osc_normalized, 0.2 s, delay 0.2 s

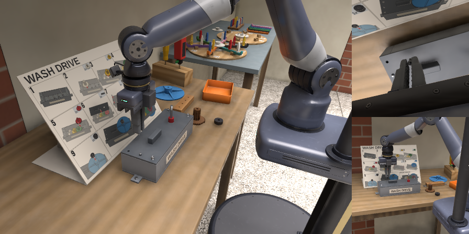R 466 358 111, 0 -1 -100, 0 -100 1, 8. Base. Camera 154 855 493, 33 -79 -51, -91 -41 4

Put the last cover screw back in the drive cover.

[-0.005, 0.095, 0.001, 0.000, 0.000, 0.000, 1.00, 0.000, 0.000, 0.000]
